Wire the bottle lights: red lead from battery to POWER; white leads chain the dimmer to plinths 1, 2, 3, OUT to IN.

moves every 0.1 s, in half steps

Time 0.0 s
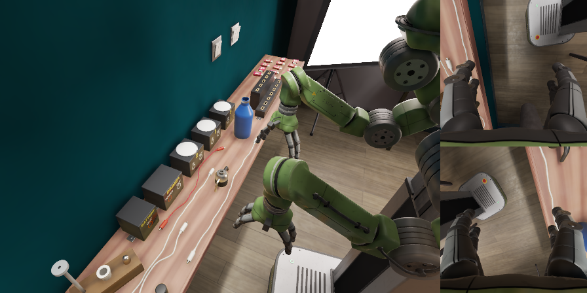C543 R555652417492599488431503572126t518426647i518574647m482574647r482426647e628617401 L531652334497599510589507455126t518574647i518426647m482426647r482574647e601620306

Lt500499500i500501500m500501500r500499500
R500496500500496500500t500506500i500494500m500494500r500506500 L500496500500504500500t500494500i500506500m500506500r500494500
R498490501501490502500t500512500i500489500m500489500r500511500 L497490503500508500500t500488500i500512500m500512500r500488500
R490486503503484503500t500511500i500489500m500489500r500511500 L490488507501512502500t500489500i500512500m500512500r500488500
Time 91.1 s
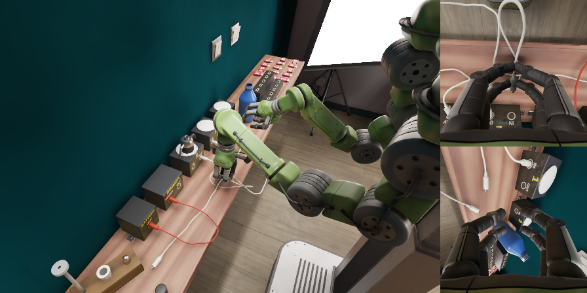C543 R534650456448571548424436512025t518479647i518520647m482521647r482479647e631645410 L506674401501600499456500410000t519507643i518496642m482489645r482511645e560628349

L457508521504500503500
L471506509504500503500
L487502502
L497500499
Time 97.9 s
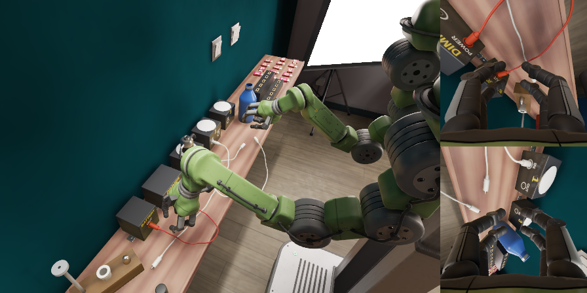C543 R534649455448571547424436512025t518479647i518520647m482521647r482479647e631645410 L467663348470595502554518418026t519521647i518479647m482479647r482521647e555635330

L459518433505464464500
L464524444502468468500
L473526457501472475500
L480528467500474482500
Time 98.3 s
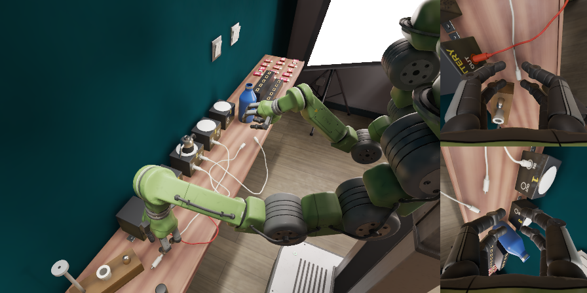C543 R534649455448571548424436512025t518479647i518520647m482521647r482479647e631645410 L460669335494600500575505434026t519521647i518479647m482479647r482521647e538626327

L488530479501478488500
L495526489499482494500
L500514496
L502504499
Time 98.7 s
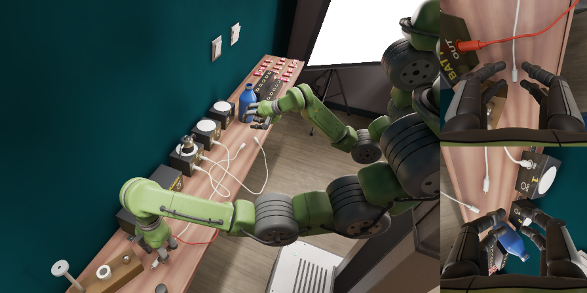C543 R534649455448571548424436512025t518479647i518520647m482521647r482479647e631645410 L458674332500600500583500444026t519521647i518479647m482479647r482521647e533625326

hold
hold
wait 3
L504496503
hold
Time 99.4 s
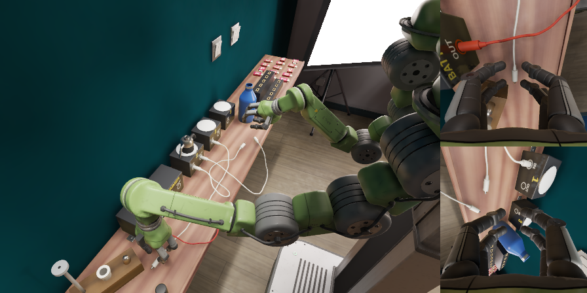C543 R534649455448571548424436512025t518479647i518520647m482521647r482479647e631645410 L458674332500600500583500444026t519521647i518479647m482479647r482521647e534625326

hold
hold
L502508499500496500500
L503518496
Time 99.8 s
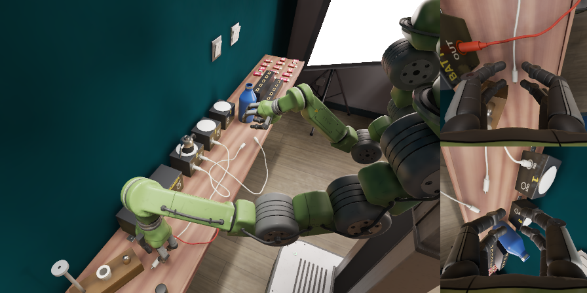C543 R534649455448571548424436512025t518479647i518520647m482521647r482479647e631645410 L458675332500600500584500445026t519521647i518479647m482479647r482521647e534625326

L503526496500496500500
L504528498t500498500i500502500m500502500r500498500
L504528498500498500500t500496498i500506498m500506498r500494498
L504524498t500498500i500503500m500502500r500498500
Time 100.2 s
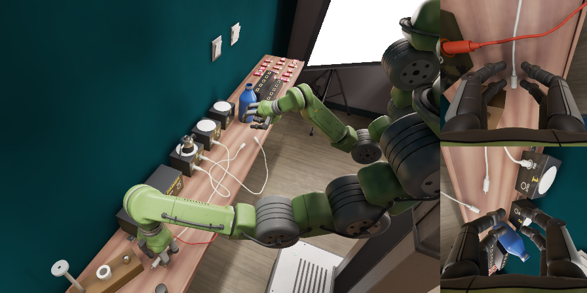C543 R534649455448571548424436512025t518479647i518520647m482521647r482479647e631645410 L458681332500600500585500447022t519519646i518481647m482481646r482519646e534627326

L502518499t500499499i500502499m500502499r500498499
L503514501t500491497i500513495m500513495r500487495
Lt500481491i500526487m500527487r500473487
Lt500474487i500535480m500535480r500465480
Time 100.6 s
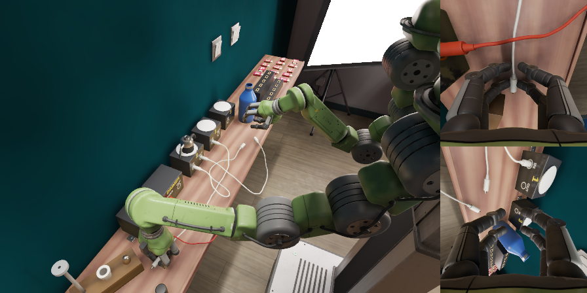C543 R534649455448571548424436512025t518479647i518520647m482521647r482479647e631645410 L458684332500600500585500447000t519510643i518493642m482488644r482512644e534628326

L502506499t500481490i500526484r500468481
Lt500482491i500525485
Lm500531482r500467482
Lt500482490i500526484
Lm500532482
Lt500481490m500532481r500467481
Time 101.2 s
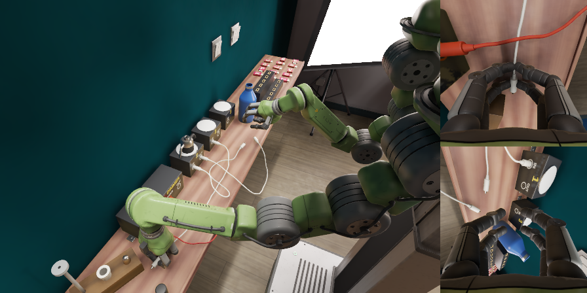C543 R534649455448571548424436512025t518479647i518520647m482521647r482479647e631645410 L458684332500600499585500447000t519508643i518494642m482489644r482512644e535628326

hold
hold
L512488497502498499500t500481489i500527483m500533481r500466481
L524470491502496499500
L549460481500490500500i500528482m500534480r500466480
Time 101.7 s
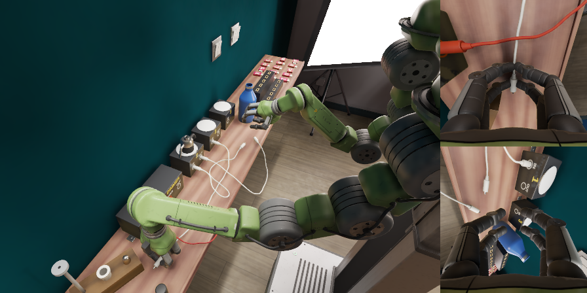C543 R534650455448571548424437512025t518479647i518520647m482521647r482479647e631645410 L461680330500600500586500449000t519507643i518494643m482489645r482511645e537629325

L579464471500486500500t500480489r500465479
Re498502501 L604476466500484500500m500534479e586520486
L614484466500486500500
L620492472m500535479
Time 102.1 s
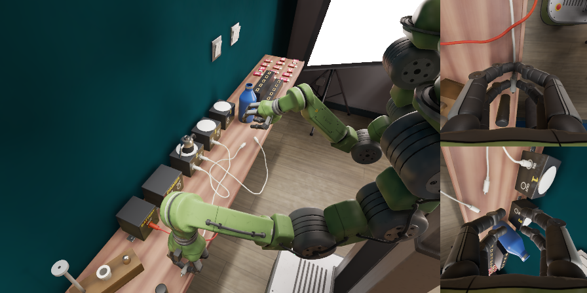C543 R534649455448571548424436512025t518479647i518520647m482521647r482479647e631645410 L483675323498600500591502458000t519507644i518494643m482489645r482511645e555634322

L620496487498504496500
L606498518498524496500t500480488i500529481
L588498549499544498500m500535478
L566496568501554497500
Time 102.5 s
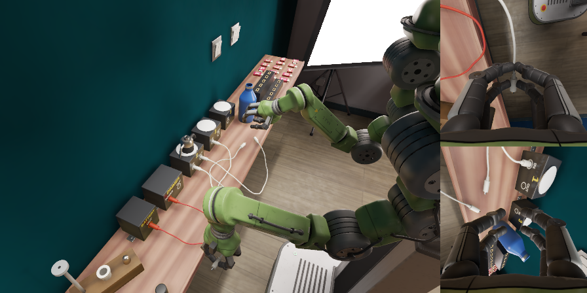C543 R534649455448571548424436512025t518479647i518520647m482521647r482479647e631645411 L504675329499600500580501439000t519507644i518494643m482489645r482511645e576636322

L545496576501558497500
L531496578499558498500
L524496575499558498500
L524496568501558497500
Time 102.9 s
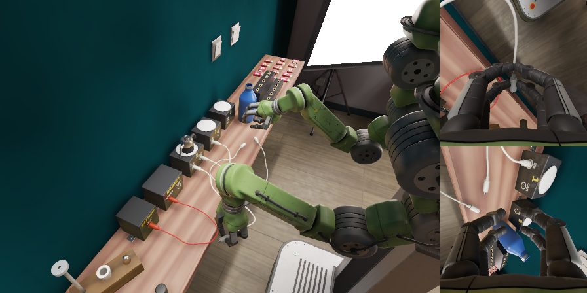C543 R534649455448571548424436512025t518479647i518520647m482521647r482479647e631645411 L510674345500600499547499412000t519507644i518494643m482489645r482511645e581635324

L523494562502556499500
L523492558502556499500
L523492553502558499500
L515494550502558499500
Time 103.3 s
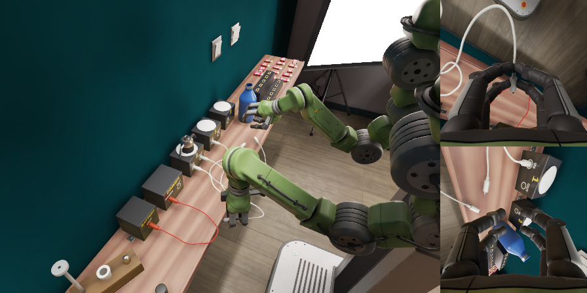C543 R534649455448571548424436512025t518479647i518520647m482521647r482479647e631645411 L515673358500600499505499400000t519507644i518494643m482489645r482511645e581633325

L503494549502556499500
L479494554503554501500
Re500502500 L455496559501552502500e448480536
L430500558500540500500
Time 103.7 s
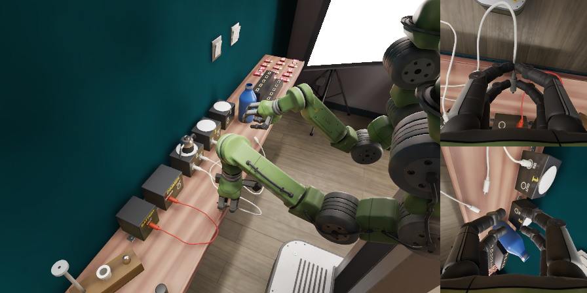C543 R534649455448571548424436512025t518479647i518520647m482521647r482479647e631645411 L508672370500600499466499406000t519507644i518494643m482489645r482511645e574630330

L414504552502526499500
L418508541503514501500
L430510531
L446510521501500502500
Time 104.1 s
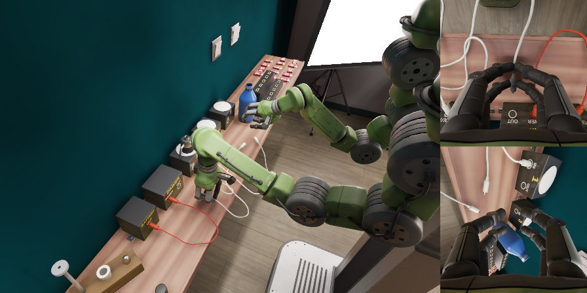C543 R534649456448571548424436512025t518479647i518520647m482521647r482479647e631645411 L492675379501600500457500410000t519507644i518494643m482489645r482511645e558627340

L461508516501500502500
L481504507
hold
hold
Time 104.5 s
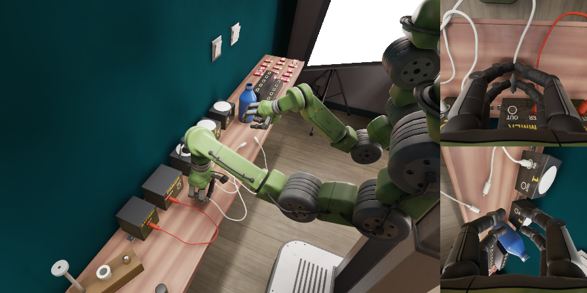C543 R534649455448571548424436512025t518479647i518520647m482521647r482479647e631645410 L488676380501600500457500410000t519507644i518494643m482489645r482511645e553626342

L502498499
hold
hold
L493498503
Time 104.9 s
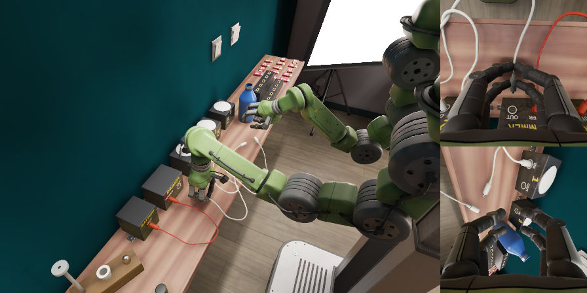C543 R534649455448571548424436512025t518479647i518520647m482521647r482479647e631645411 L487675381501600500457500410000t519507644i518494643m482489645r482511645e553626342

L484496508501500502500
L475496512
L468496517
L467496518
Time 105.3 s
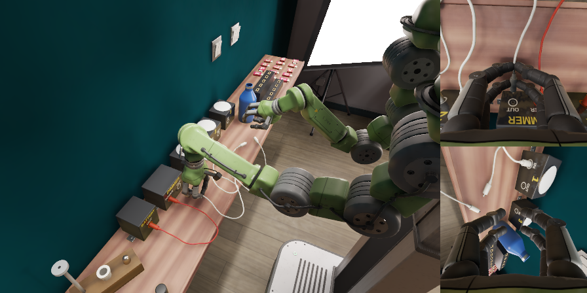C543 R534649455448571548424436512025t518479647i518520647m482521647r482479647e631645411 L481675384500600500457500410000t519507644i518494643m482489645r482511645e548624345

L469496515
L477498511
L482498509
L484496508
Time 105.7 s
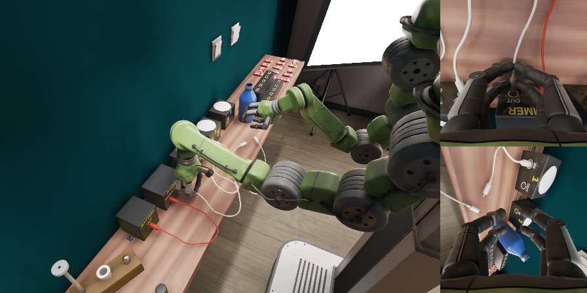C543 R534649455448571548424436512025t518479647i518520647m482521647r482479647e631645410 L476675387500600500457500410000t519507644i518494643m482489645r482511645e543621348

L486496507
L489496505
Lr500464478
Lm500535478
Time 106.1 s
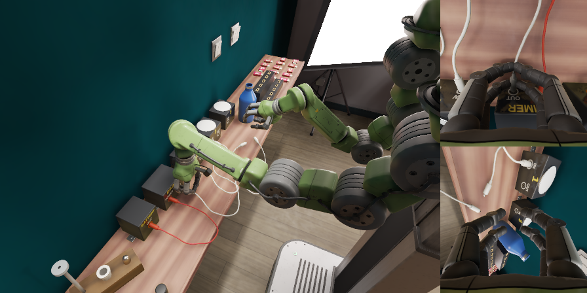C543 R535649455448571548424436512025t518479647i518520647m482521647r482479647e631645411 L475675387500600500457500410000t519505643i518496643m482489645r482512645e541620349

hold
hold
hold
L491496504
L486496507
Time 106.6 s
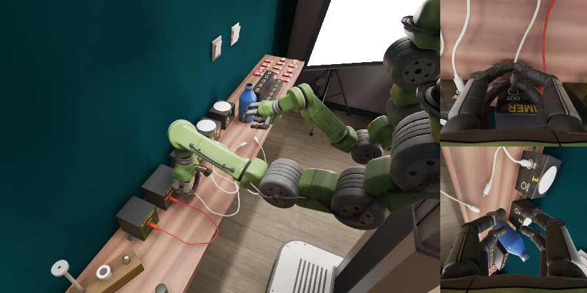C543 R534649455448571548424436512025t518479647i518520647m482521647r482479647e631645411 L475675387501600500457500410000t519505643i518495643m482489645r482512645e540620349

L484496508
L482494509
hold
hold
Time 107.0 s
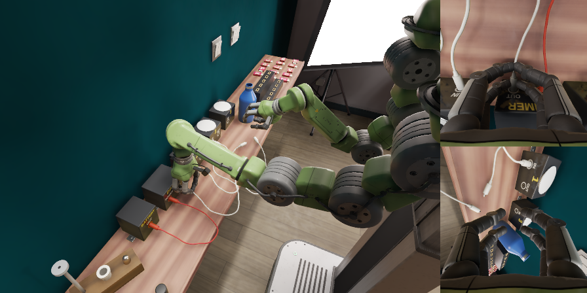C543 R535649455448571548424436512025t518479647i518520647m482521647r482479647e631645411 L474675388501600500457500410000t519506643i518496643m482489645r482512645e539619350

L496494502
L502496499
L505496497t500481489
L507496497
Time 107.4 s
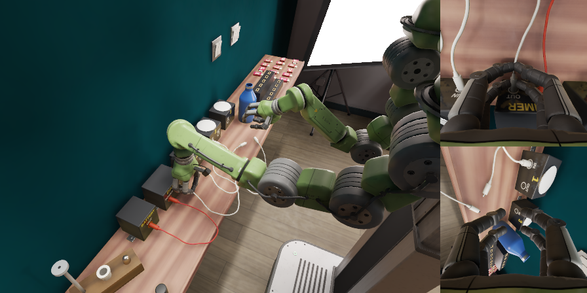C543 R534650456448571548424436512025t518479647i518520647m482521647r482479647e630645411 L474675387500600500457500410000t519506643i518496643m482489645r482512645e540620349

L507498497
hold
hold
Lt500480488
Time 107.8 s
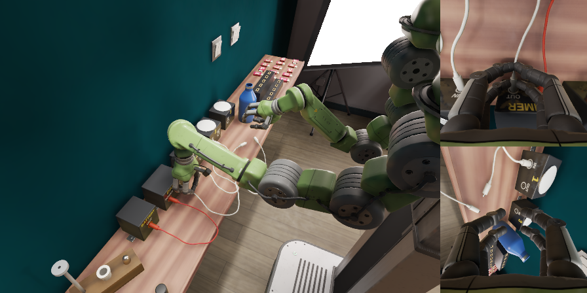C543 R534649456448571548424436512025t518479647i518520647m482521647r482479647e631645411 L474675387500600500457500410000t519506643i518496643m482489645r482512645e541620349

Lt500481489i500527482
R502498499492504497500 L502498499t500488493i500519489m500526486r500473486
R499498498484508494500 L500496500t500503500i500500499m500507497r500492497
R493504499476514491500 L498496501t500513503i500486504m500492501r500507501
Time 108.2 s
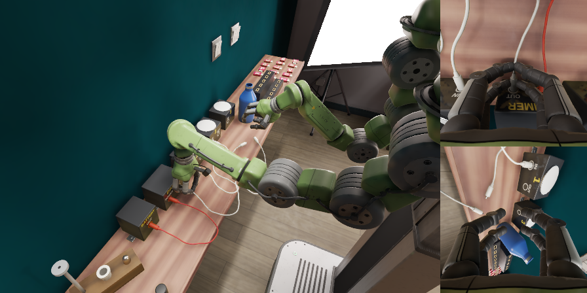C543 R534650455452576544423440520025t518479647i518520647m482521647r482479647e628645411 L474675387500600500457500410000t519507644i518495643m482488646r482512646e541620349

R487510500470520488500 Lt500515503i500483504m500490501r500509501
R481518498464524484500 Li500483504m500490501r500510501
R479526497460528481500 L502496499t500505501i500492501m500494501r500506501
R477530498461530479500 L502490499t500501500i500498500m500499500r500502500
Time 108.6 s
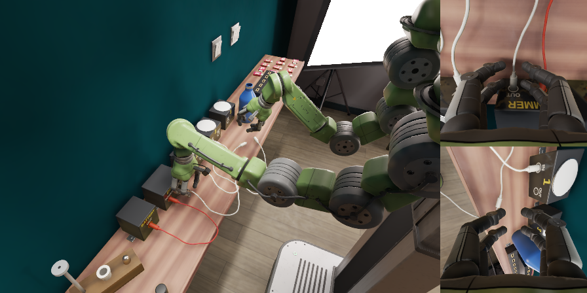C543 R530655455470591528423459549025t518479647i518520647m482521647r482479647e613641416 L473674388500600500457500410026t519521647i518479647m482479647r482522647e540620349

R479532497462530476500 L504484498r500499500
R481536498465530477500 L506472495500498504500
R484540499470528479500 L507460488499496512500
R488548499477526480500 L515452471500496522500
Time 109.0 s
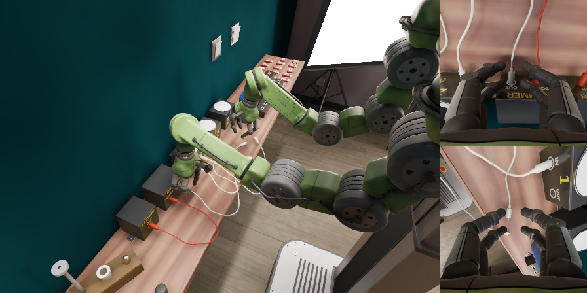C543 R526664454491599509432487572025t518479647i518520647m482521647r482479647e599634422 L474668386493600500458497409026t519521646i518479647m482479646r482521647e543620348

R491550500481520483500 L522448452499496529500
R496546500485514487500 L530452428499494536500
R500536500492510493500 L533456411501492539500
R502520499496506497500 L533460402501492539500
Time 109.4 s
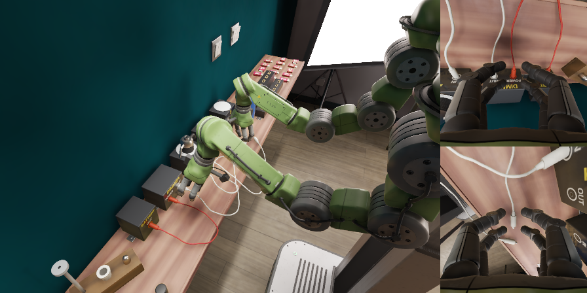C543 R525674454500600500439500579025t518479647i518520647m482521647r482479647e593634426 L479657370466594500465488407026t519521646i518479647m482479646r482520647e560628337

L529460402499492540500
L522458410500492538500
L518460421501492535500
L512468437500494533500
